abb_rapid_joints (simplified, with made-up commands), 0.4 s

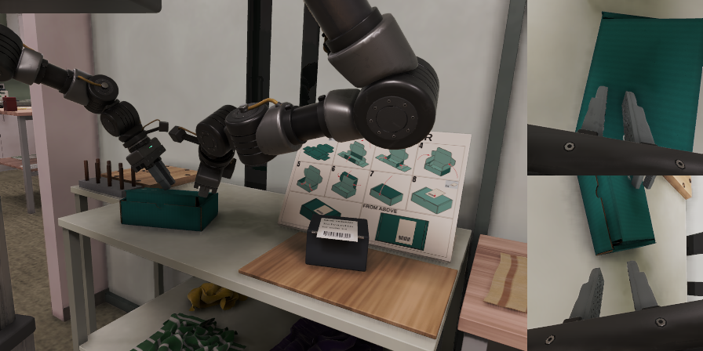R joints 14 42 -72 118 16 -47 -30, 417 -142 139, 65 37 -67, 72 -1 69, 30. L joints 55 15 -85 63 -40 -8 29, 574 17 96, 17 -53 -83, -98 0 -21, 20. Torso joints 945. Base. Camera -385 -404 350, 96 16 -22, 17 -99 3
T_ROB_R: MoveAbsJ [14.4,42.2,-72.2,117.7,16.4,-47.4,-30.5], v10, fine, tool0;
T_ROB_R: g_MoveTo 29.7;
T_ROB_L: MoveAbsJ [54.7,15.1,-84.8,63.5,-39.9,-7.8,28.8], v10, fine, tool0;
T_ROB_L: g_MoveTo 19.7;
Set_torso [944.7];
Set_base [0.0,0.0,0.0];

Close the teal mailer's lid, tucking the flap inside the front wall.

T_ROB_R: MoveAbsJ [3.8,56.5,-72.0,126.4,31.8,-48.2,-38.0], v400, fine, tool0;
T_ROB_L: MoveAbsJ [54.0,14.3,-85.2,61.7,-38.9,-7.4,27.8], v30, fine, tool0;
